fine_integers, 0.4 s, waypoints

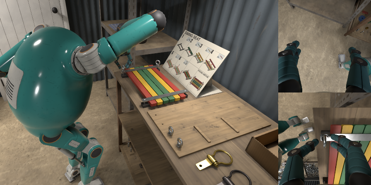R 399 -23 900, 1 2 -100, 96 -28 0, 31, tips 0 -25 145, 12 24 147, -12 24 147. L 163 372 583, 51 0 -86, 0 -100 0, 126, tips 0 75 145, 12 -74 147, -12 -74 147. Base. Camera -280 -917 1441, 57 61 -55, 75 -66 3
39926,-2256,89990,-25014,-18847,-228,3133,0,-2455,14522,1151,2420,14678,-1151,2355,14686,16275,37212,58297,30274,-52,8291,12610,0,7513,14545,1152,-7406,14654,-1152,-7406,14654,0,0,0

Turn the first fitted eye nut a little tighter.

40026,-2094,89883,-25229,-18605,26,2143,0,-2055,14522,1152,1920,14678,-1152,1755,14686,16276,37215,58293,30274,-52,8290,12610,0,7516,14544,1152,-7410,14652,-1151,-7410,14652,-2,-3,0
